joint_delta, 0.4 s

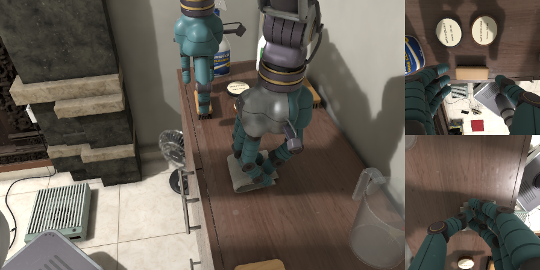R joints 39 45 12 99 -45 36 -130, 595 -501 51, -2 4 -100, -71 70 4, 2, tips 0 -13 232, 37 1 233, 0 17 236, -37 1 233. L joints -58 102 -76 65 74 70 40, 739 -216 75, 0 1 -100, -74 -67 0, 131, tips 0 81 232, 37 -78 235, 0 -78 235, -37 -78 234. Torso joints 198. Camera 97 -714 631, 58 46 -67, 59 -81 -4

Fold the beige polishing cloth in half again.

R499500499501499499501549t500465501i500536502m500525499r500536502 L500500500500500500500501t500501500i500500500m500500500r500500500
